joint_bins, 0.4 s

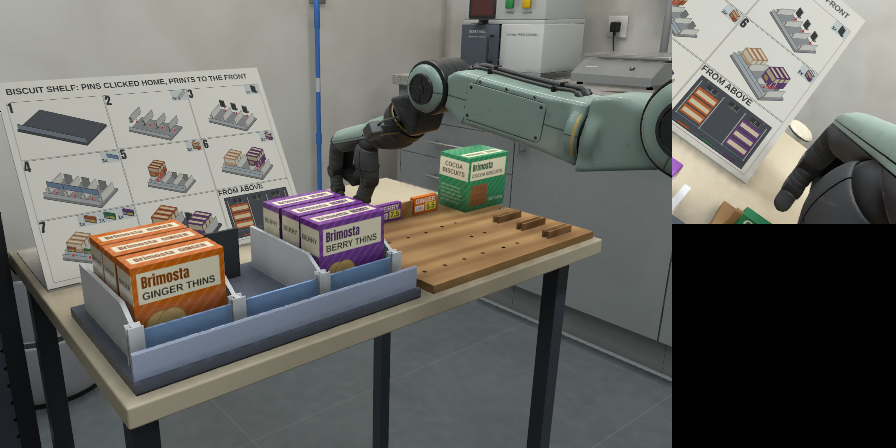R joints -23 17 81 -2 -47 3, 693 281 867, 22 9 -97, 90 35 24, 8, tips 20 37 148, 21 75 150, 8 53 90, -13 48 80. Torso joints 712. Base. Camera -266 564 1151, 92 -25 -31, -26 -96 -1

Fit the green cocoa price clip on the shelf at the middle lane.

128 128 117 128 139 129 3 128 131 129 128 124 128 128 128 128 128 128 128 128 128 128 128
